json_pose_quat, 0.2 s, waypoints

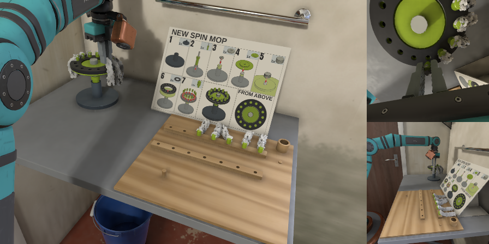R 840 173 180, 0 0 -100, 95 -32 0, 13. Camera 53 -305 545, 80 20 -56, 28 -96 7
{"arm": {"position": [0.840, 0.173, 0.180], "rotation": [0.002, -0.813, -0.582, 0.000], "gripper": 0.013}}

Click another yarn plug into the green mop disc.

{"arm": {"position": [0.840, 0.173, 0.179], "gripper": 0.000}}
